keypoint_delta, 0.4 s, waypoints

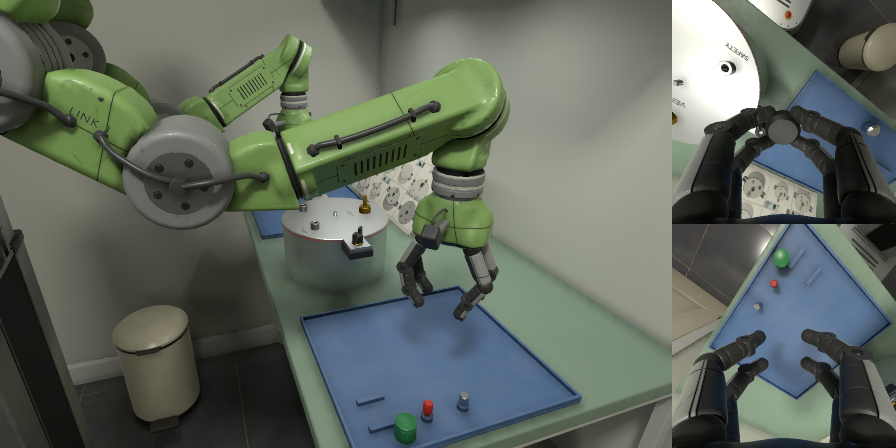R 143 317 467, 0 100 1, -86 -1 51, 39, tips 18 -28 147, 18 27 147, -18 28 146, -18 -28 146. L -94 285 939, -1 100 1, -78 -1 63, 15, tips 19 14 145, 18 -17 145, -18 -17 145, -18 15 145. Base. Camera 465, 0 41 91, 100 1 0

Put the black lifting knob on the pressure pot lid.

R499500499505499499497499503t500500500i500500500m500500500r500500500 L545487437507501475494500524t499472484i501540475m501540475r501461475 B500500500
